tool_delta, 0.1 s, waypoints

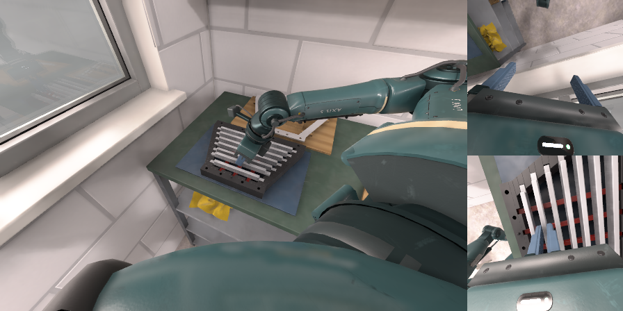R 22 412 366, -30 94 15, 43 0 90, 9. L -387 160 100, 0 100 0, -82 0 -57, 110. Base. Head -35 47. Camera 471, 0 73 68, 100 0 0

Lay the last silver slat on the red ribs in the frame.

R503499498501501499491 L500500500 B500500500 E502500
